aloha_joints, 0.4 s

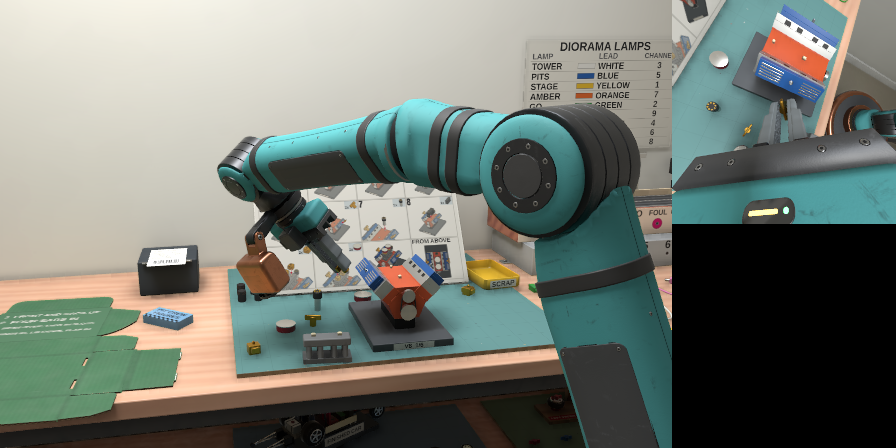R joints -49 18 84 -35 99 -98, 617 448 134, 22 -61 -76, -58 -71 41, 11. Camera -433 289 473, 96 15 -24, 15 -99 -1
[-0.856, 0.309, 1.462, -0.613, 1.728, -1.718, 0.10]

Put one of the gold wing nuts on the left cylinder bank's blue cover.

[-0.844, 0.302, 1.478, -0.684, 1.751, -1.928, 0.00]
